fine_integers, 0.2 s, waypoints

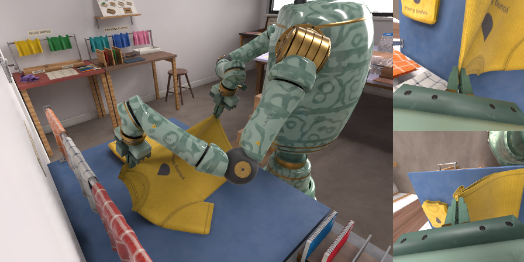R 319 3 940, 35 -17 -92, -82 42 -39, 4. L 507 385 939, 35 -17 -92, -82 41 -39, 5. Base. Camera 132 878 1376, 26 -83 -50, -96 -28 -4
31888,302,94040,-15059,24585,-4902,353,50700,38492,93894,-15178,24617,-4956,491,0,0,0

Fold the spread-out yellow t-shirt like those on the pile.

34566,-1200,97409,-15417,23551,-5666,30,51180,38257,97272,-15463,23554,-5701,645,21,7,-7
